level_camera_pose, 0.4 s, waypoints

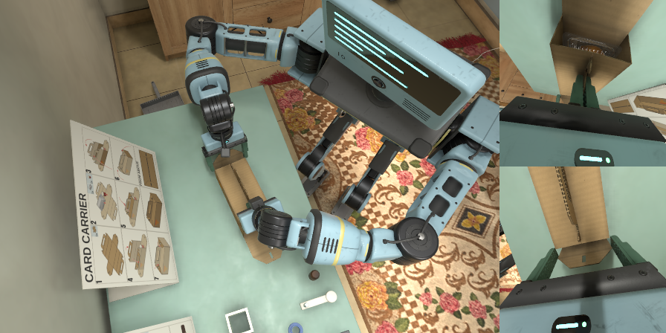R -62 947 451, 11 97 -22, -91 0 -42, 99. L 7 944 305, -25 82 52, -91 -1 -42, 3. Base. Camera 1016, 0 91 41, 100 0 0
R484737363511597478409500458099 L502736326475582552409499458003 B500500500

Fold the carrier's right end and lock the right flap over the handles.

R482738368509598482409501458110 L501736326476583551409500458000
